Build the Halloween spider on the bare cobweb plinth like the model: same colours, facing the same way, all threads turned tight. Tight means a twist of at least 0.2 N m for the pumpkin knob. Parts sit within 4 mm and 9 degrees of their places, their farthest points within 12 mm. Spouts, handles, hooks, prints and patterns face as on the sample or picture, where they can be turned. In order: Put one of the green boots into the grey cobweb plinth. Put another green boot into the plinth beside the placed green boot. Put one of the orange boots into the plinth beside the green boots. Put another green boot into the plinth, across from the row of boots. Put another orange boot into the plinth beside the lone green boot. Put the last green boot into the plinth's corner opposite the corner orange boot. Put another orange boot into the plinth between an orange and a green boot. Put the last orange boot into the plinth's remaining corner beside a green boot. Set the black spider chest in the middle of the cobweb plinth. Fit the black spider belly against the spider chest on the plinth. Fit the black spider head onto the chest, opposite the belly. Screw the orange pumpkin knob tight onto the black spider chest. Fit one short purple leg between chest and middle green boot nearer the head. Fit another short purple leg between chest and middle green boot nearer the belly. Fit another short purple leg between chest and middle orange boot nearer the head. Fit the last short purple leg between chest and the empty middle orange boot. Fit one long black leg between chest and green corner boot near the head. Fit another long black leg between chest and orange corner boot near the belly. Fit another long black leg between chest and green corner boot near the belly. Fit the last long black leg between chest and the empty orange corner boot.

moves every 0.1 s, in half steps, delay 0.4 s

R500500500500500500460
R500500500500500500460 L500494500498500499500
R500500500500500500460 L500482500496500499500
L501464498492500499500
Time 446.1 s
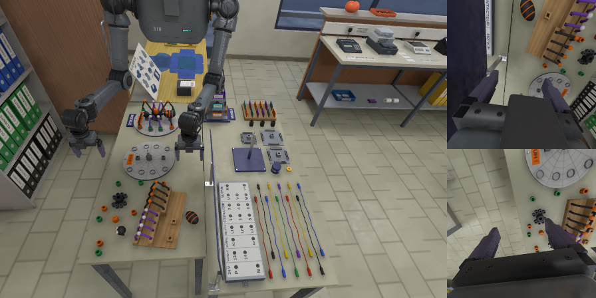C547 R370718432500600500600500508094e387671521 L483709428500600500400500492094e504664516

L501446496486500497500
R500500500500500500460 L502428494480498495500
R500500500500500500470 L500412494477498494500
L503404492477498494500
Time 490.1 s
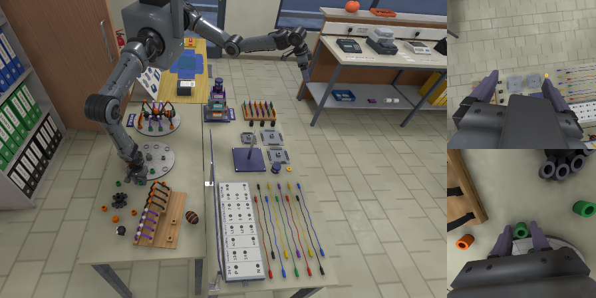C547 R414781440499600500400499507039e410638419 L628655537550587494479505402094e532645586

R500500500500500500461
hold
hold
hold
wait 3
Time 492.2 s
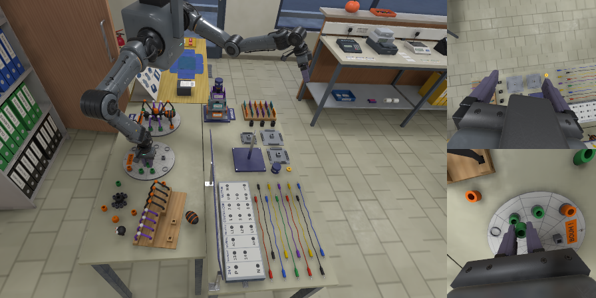C547 R423766463499600500400499507022e409633418 L628655537550587494479505402094e532645586

R538518598e544590537
R531522581e542578538
R523526561
R513524536500500500500
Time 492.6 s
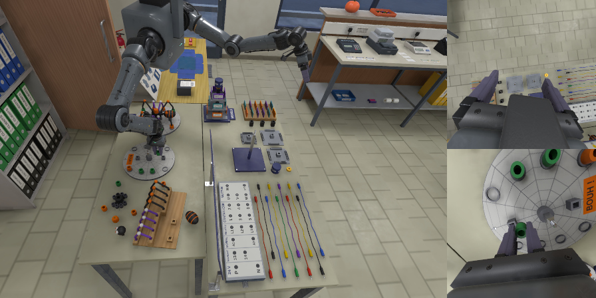C547 R432768487499600500400499507022e415650421 L628655537550587494479505402094e532645586

R506520519
hold
hold
hold
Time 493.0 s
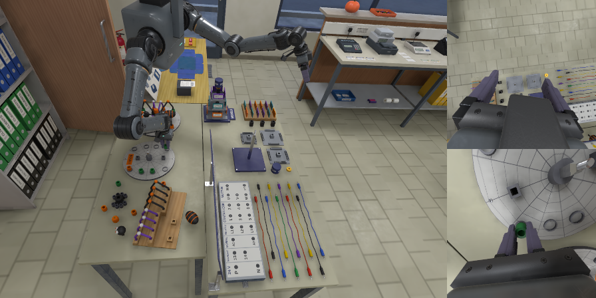C547 R438773504500600500400500507022e423668430 L628655537550587494479505402094e531645586

hold
R500508500
R500514500
R499514502
R500512500
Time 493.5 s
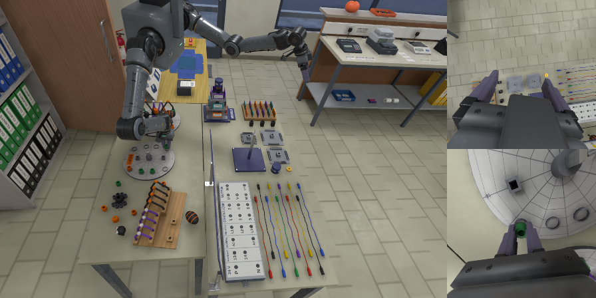C547 R439775505500600500400500507022e424671432 L628655537550587494479505402094e531645586

R500508500
hold
hold
R500502500500500500516
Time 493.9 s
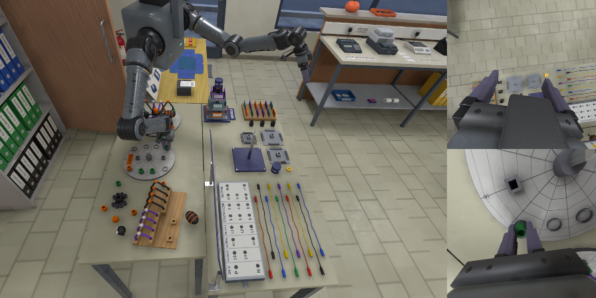C547 R439777505500600500400500507022e424672432 L628655537550587494479505402094e531645586

hold
hold
hold
hold
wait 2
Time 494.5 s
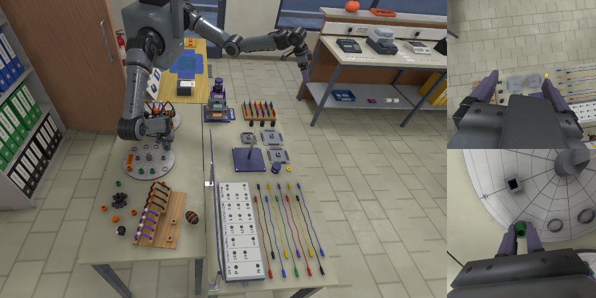C547 R439778505500600500400500507022e424672433 L628655537550587494479505402094e531645586

hold
R500488500
R501476498
R500466494500502500500
R501458485500504500500
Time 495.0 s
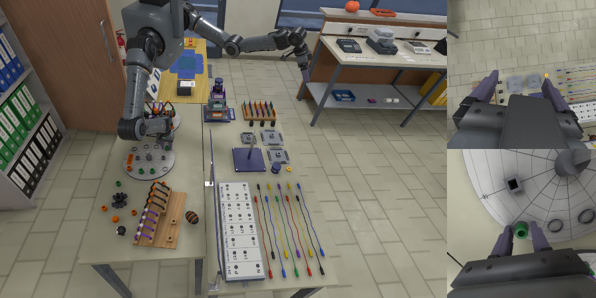C547 R439779505500600500400500507038e424672433 L628655537550587494479505402094e531645586

R502462463500510500500
R505472436500514500500
R508482412500518500500
R509488395500524500500
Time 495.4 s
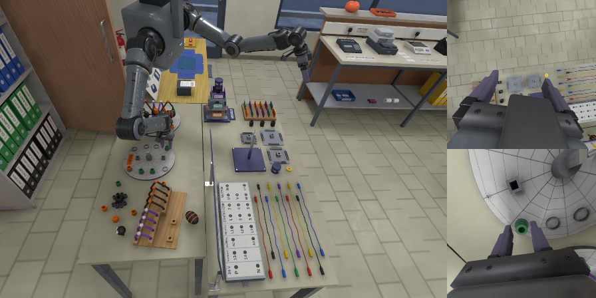C547 R439774505500600500400500508038e423670431 L628655537550587494479505402094e531645586

R509492389500526500500
R510498387500524500500
R509504384500524500500
R509506384500526500500
